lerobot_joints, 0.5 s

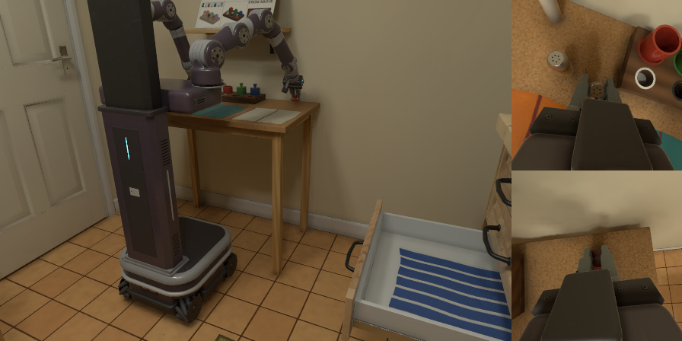R joints 15 67 -7 80 -101 -13 86, 689 -313 824, 64 5 -77, 7 -100 -1, 19. L joints -5 20 52 85 32 -19 -20, 559 181 826, 64 11 -76, 17 -99 -1, 31. Torso joints 644. Base. Camera -1068 -939 1167, 83 41 -38, 44 -90 -2
{"right_j1.pos": 15.5, "right_j2.pos": 66.6, "right_j3.pos": -7.0, "right_j4.pos": 79.8, "right_j5.pos": -100.5, "right_j6.pos": -12.8, "right_j7.pos": 85.7, "right_grip.pos": 20, "left_j1.pos": -5.3, "left_j2.pos": 20.3, "left_j3.pos": 51.7, "left_j4.pos": 84.6, "left_j5.pos": 32.4, "left_j6.pos": -18.6, "left_j7.pos": -19.6, "left_grip.pos": 34, "t1.pos": 644.2, "forward.pos": 0.0, "left.pos": 0.0, "turn_left.pos": 0.0}

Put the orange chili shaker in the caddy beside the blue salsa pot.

{"right_j1.pos": 11.7, "right_j2.pos": 50.4, "right_j3.pos": 1.8, "right_j4.pos": 92.8, "right_j5.pos": -77.6, "right_j6.pos": -14.0, "right_j7.pos": 60.9, "right_grip.pos": 16, "left_j1.pos": -5.3, "left_j2.pos": 20.3, "left_j3.pos": 51.7, "left_j4.pos": 84.6, "left_j5.pos": 32.3, "left_j6.pos": -18.6, "left_j7.pos": -19.5, "left_grip.pos": 29, "t1.pos": 644.1, "forward.pos": -0.1, "left.pos": -0.1, "turn_left.pos": 0.0}
